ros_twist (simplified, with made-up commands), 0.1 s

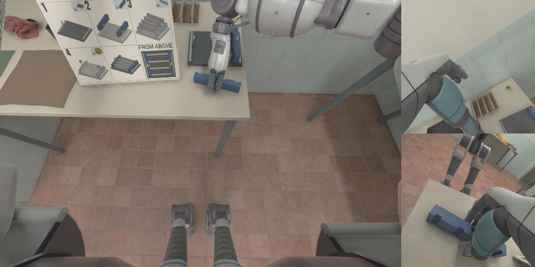R 616 -70 30, -1 0 -100, -96 29 1, 42, tips 21 26 153, 30 89 154, 6 89 154. L 864 1 587, 0 0 -100, -100 0 0, 119, tips 22 14 152, 30 -130 154, 6 -130 154. Base. Head 0 69. Camera 182 0 553, 36 0 -93, 0 -100 0

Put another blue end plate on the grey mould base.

right_twist: {linear: {x: 0.000, y: 0.000, z: 0.000}, angular: {x: 0.00, y: 0.00, z: 0.00}}
right_gripper: {position: 0.041}
right_thumb: {thumb_x: -0.001, thumb_y: 0.017, thumb_z: 0.005}
right_index: {index_x: 0.000, index_y: -0.014, index_z: 0.000}
right_middle: {middle_x: 0.000, middle_y: -0.019, middle_z: 0.000}
left_twist: {linear: {x: 0.000, y: 0.000, z: 0.000}, angular: {x: 0.00, y: 0.00, z: 0.00}}
left_gripper: {position: 0.119}
left_thumb: {thumb_x: 0.000, thumb_y: 0.000, thumb_z: 0.000}
left_index: {index_x: 0.000, index_y: 0.000, index_z: 0.000}
left_middle: {middle_x: 0.000, middle_y: 0.000, middle_z: 0.000}
cmd_vel: {linear: {x: 0.000, y: 0.000}, angular: {z: 0.00}}
head: {pan: 0.00, tilt: 0.00}
